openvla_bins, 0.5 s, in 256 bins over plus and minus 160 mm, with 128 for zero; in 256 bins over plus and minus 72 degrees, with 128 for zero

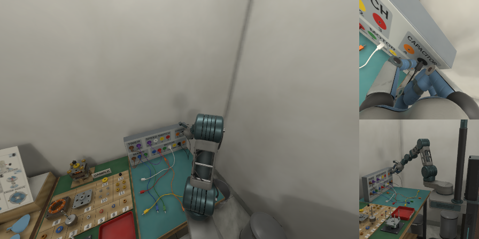R 43 112 943, -32 27 91, 90 -23 38, 21, tips 0 -22 158, -23 0 94, 0 18 157, 17 0 122. Base. Camera 761, 0 -86 -51

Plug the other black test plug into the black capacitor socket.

129 135 122 126 129 128 33 128 128 128 128 128 128 128 128 128 128 128 128 128 128 128
